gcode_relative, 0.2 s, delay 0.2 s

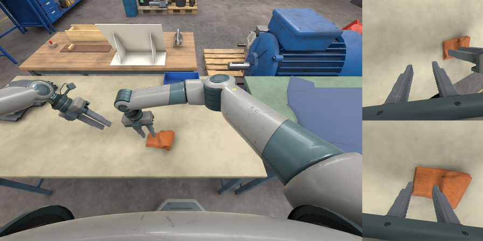R 495 171 58, 0 -14 -99, 0 -99 14, 44. L 508 372 130, 0 -53 -85, 0 -85 53, 44. Base. Head 0 54. Camera 128 4 703, 58 0 -81, 0 -100 0

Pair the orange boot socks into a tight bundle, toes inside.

G4 P0
